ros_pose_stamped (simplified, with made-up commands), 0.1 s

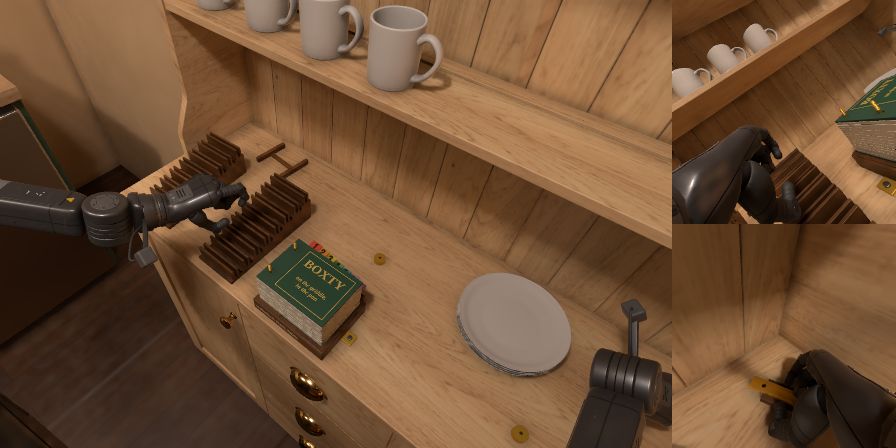R 624 -609 8, 40 11 -91, 27 -96 0, 13, tips 18 27 106, 18 67 108, 6 43 74, -10 40 66, -22 39 60. L 505 133 112, 57 -31 -76, -67 36 -64, 20, tips 17 -22 106, 17 -72 108, 6 -43 75, -10 -40 66, -21 -39 60. Base. Camera 120 -296 726, 57 31 -76, 51 -86 3
right_pose: {position: {x: 0.6239, y: -0.6092, z: 0.0081}, orientation: {x: -0.968, y: -0.132, z: -0.210, w: 0.027}}
right_gripper: {position: 0.0135}
right_thumb: {thumb_x: 0.0178, thumb_y: 0.0267, thumb_z: 0.1065}
right_index: {index_x: 0.0177, index_y: 0.0668, index_z: 0.1077}
right_middle: {middle_x: 0.0063, middle_y: 0.0435, middle_z: 0.0741}
right_ring: {ring_x: -0.0100, ring_y: 0.0403, ring_z: 0.0660}
right_little: {little_x: -0.0216, little_y: 0.0391, little_z: 0.0597}
left_pose: {position: {x: 0.5049, y: 0.1331, z: 0.1123}, orientation: {x: -0.481, y: 0.807, z: -0.295, w: 0.175}}
left_gripper: {position: 0.0204}
left_thumb: {thumb_x: 0.0171, thumb_y: -0.0221, thumb_z: 0.1063}
left_index: {index_x: 0.0168, index_y: -0.0715, index_z: 0.1075}
left_middle: {middle_x: 0.0064, middle_y: -0.0434, middle_z: 0.0747}
left_ring: {ring_x: -0.0100, ring_y: -0.0401, ring_z: 0.0665}
left_little: {little_x: -0.0212, little_y: -0.0391, little_z: 0.0598}
base: {forward: 0.0000, left: 0.0000, turn_left: 0.000}

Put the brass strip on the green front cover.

right_pose: {position: {x: 0.6238, y: -0.6092, z: 0.0058}, orientation: {x: -0.968, y: -0.132, z: -0.209, w: 0.027}}
right_gripper: {position: 0.0074}
right_thumb: {thumb_x: 0.0168, thumb_y: 0.0317, thumb_z: 0.1065}
right_index: {index_x: 0.0177, index_y: 0.0618, index_z: 0.1077}
right_middle: {middle_x: 0.0063, middle_y: 0.0435, middle_z: 0.0736}
right_ring: {ring_x: -0.0101, ring_y: 0.0405, ring_z: 0.0658}
right_little: {little_x: -0.0213, little_y: 0.0391, little_z: 0.0598}
left_pose: {position: {x: 0.5050, y: 0.1329, z: 0.1122}, orientation: {x: -0.481, y: 0.807, z: -0.295, w: 0.176}}
left_gripper: {position: 0.0203}
left_thumb: {thumb_x: 0.0172, thumb_y: -0.0220, thumb_z: 0.1063}
left_index: {index_x: 0.0168, index_y: -0.0718, index_z: 0.1075}
left_middle: {middle_x: 0.0064, middle_y: -0.0441, middle_z: 0.0742}
left_ring: {ring_x: -0.0100, ring_y: -0.0401, ring_z: 0.0666}
left_little: {little_x: -0.0206, little_y: -0.0386, little_z: 0.0593}
base: {forward: 0.0000, left: -0.0001, turn_left: 0.000}
